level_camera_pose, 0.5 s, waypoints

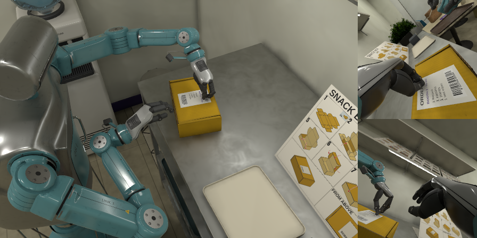R -106 761 742, 74 43 52, 50 -87 1, 20, tips 16 30 124, 21 64 125, 4 64 126. L 26 850 899, 7 99 -12, -48 14 87, 0, tips 13 -47 120, 22 -46 124, 3 -49 124. Base. Camera 1788, -6 73 68, 100 8 0
R474690435574543552550413501020t500500500i500500500m500500500 L506713475507599488452514587000t500500500i500500500m500500500 B500500500

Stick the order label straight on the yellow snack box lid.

R474690435574543552550413501019 L498714472507599487452514587000t500504501i502496502m499496502
